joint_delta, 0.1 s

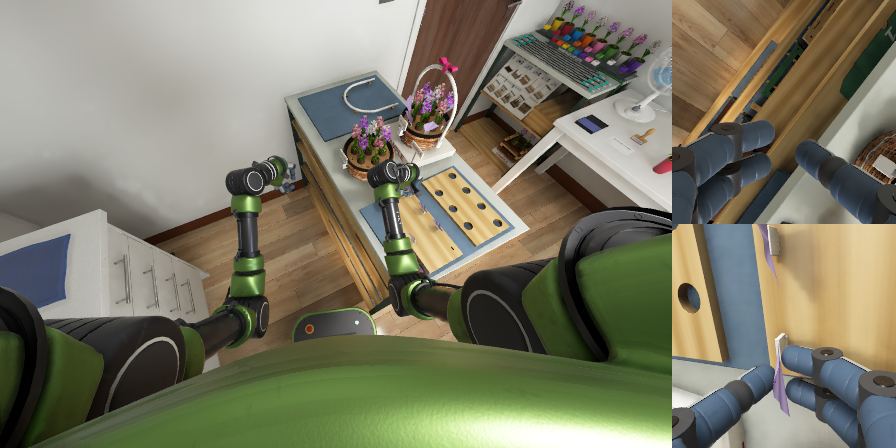R joints -2 8 102 -60 -83 -116, 560 -350 97, 14 -39 -91, -32 85 -41, 3, tips 0 -13 145, 12 7 146, -12 8 146. L joints -6 8 112 31 -62 151, 612 90 152, 33 -24 -91, 74 -53 41, 13, tips 0 16 145, 12 -14 146, -12 -15 146. Torso joints 658. Base. Camera 96 -8 804, 45 -6 -89, -13 -99 0

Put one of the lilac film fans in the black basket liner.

R499508538514488452497t500507497i500495498m500494497 L500500500500500500501t500501500i500500500m500500500 B500500500
